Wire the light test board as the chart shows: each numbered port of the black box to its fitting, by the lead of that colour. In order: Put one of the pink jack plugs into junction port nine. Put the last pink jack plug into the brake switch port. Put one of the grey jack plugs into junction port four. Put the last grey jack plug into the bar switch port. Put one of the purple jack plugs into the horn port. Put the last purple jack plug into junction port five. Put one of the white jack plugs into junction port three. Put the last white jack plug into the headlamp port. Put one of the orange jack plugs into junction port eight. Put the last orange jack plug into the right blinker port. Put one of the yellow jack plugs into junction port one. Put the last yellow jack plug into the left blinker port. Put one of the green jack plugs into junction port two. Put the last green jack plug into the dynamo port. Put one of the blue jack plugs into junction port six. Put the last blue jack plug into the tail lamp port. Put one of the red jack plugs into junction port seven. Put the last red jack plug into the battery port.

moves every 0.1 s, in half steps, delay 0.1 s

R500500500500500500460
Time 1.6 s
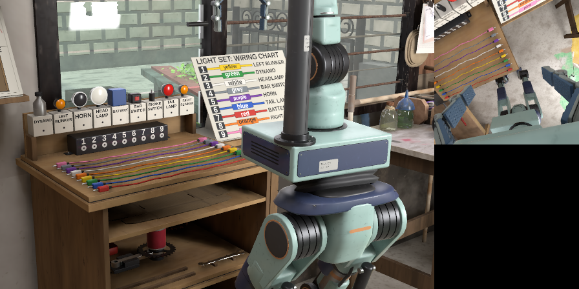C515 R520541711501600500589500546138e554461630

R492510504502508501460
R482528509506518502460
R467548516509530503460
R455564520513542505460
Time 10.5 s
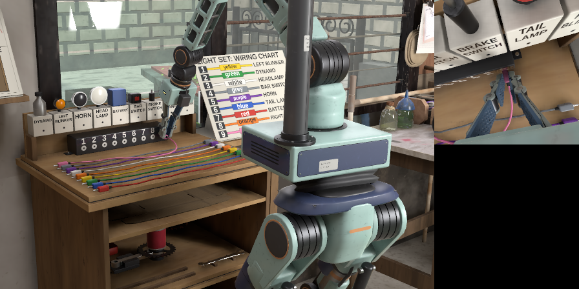C515 R464622733474591533579500561011e520490668

R501500498500500500507
hold
hold
R503490497
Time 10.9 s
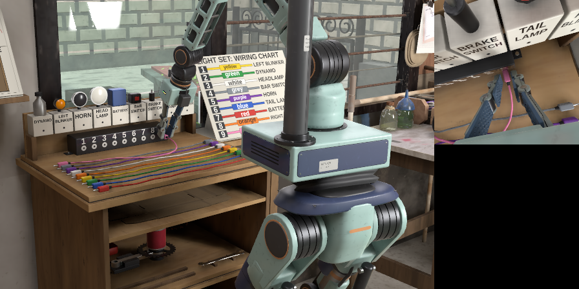C515 R464622733474591533579500561022e520489668

R511468487
R519444477
R523428472
R520424469500498500500
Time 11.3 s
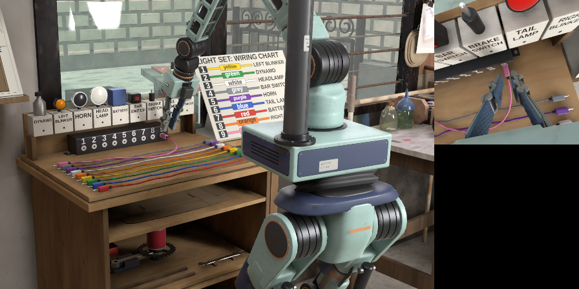C515 R467613730474591534579500561019e523484665

R511422462499492497500
R491434452499480497500
R460462446500464500500
R436490441500452500500
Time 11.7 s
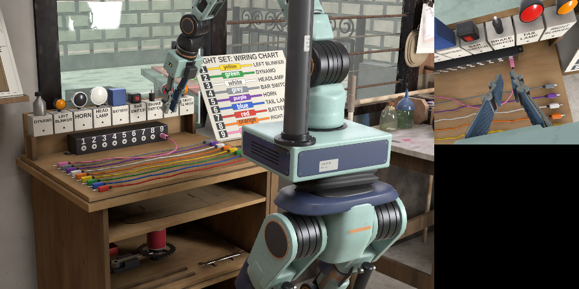C515 R467598720471591531572500569019e533474655

R424502439498446499500
R422502439500444500500
R423504441500444500500
R423504441500444500500
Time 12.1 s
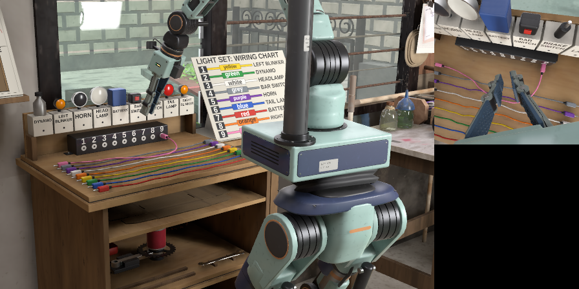C515 R449598706461591515535499594019e535477663

R423504441499444502500
R426504440499446502500
R426504440499446502500
R426504440499446502500
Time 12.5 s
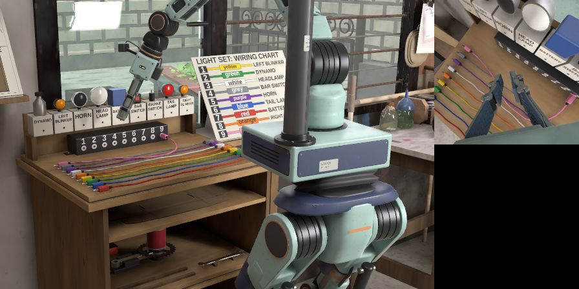C515 R434599694458591500499499600019e533483670

R426504440499446502500
R426506440500446500500
R423514437500446500500
R426528440499452502500
